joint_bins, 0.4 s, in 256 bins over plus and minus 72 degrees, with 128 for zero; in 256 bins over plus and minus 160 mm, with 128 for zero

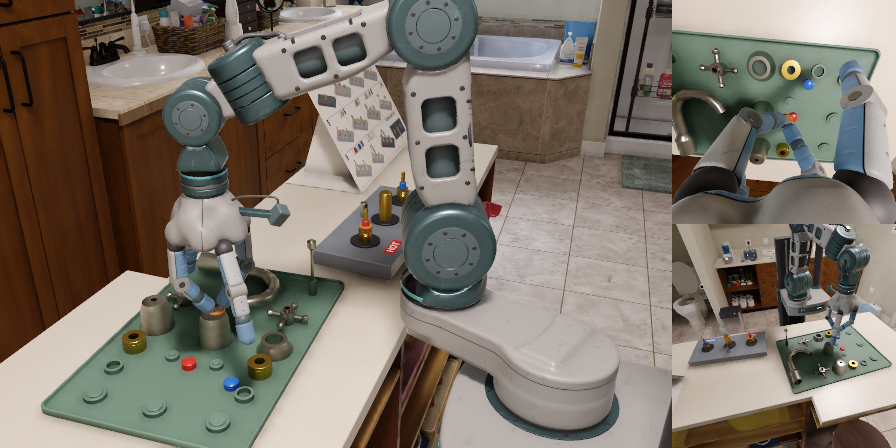R joints 23 -40 0 119 0 61 -35, 504 27 112, 0 0 -100, 61 79 0, 3, tips 0 -11 158, 99 0 156, 0 12 158, -104 0 153. Torso joints 585. Base. Camera 83 696 589, 31 -85 -43, -94 -34 -1

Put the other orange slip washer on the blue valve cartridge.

143 133 119 127 128 139 114 1 128 128 128 128 128 128 128 128 128 131 128 130 128 128 128 128
